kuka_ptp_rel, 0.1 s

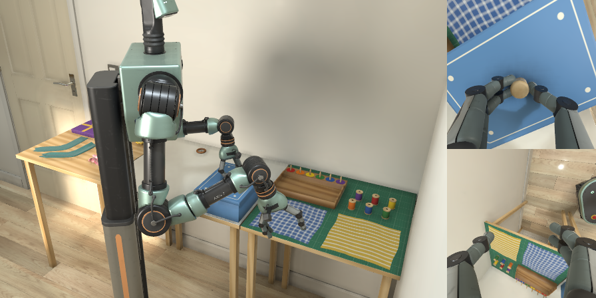R joints -11 12 128 10 -91 -153, 434 -269 1029, 42 0 -91, -85 34 -40, 92, tips 0 -55 146, 12 54 147, -12 54 147. L joints -21 15 119 21 -90 34, 321 256 920, 8 -14 -99, -90 -44 -2, 18, tips 0 17 145, 12 -18 146, -12 -19 146. Torso joints 896. Base. Camera 148 -1288 1819, 8 89 -44, 100 -9 0

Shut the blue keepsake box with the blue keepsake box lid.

R: GRIP(92.0)
L: PTP_REL {A1 -0.07, A2 -0.20, A3 -0.08, A4 -0.19, A5 0.12, A6 -0.13}
L: GRIP(3.3)
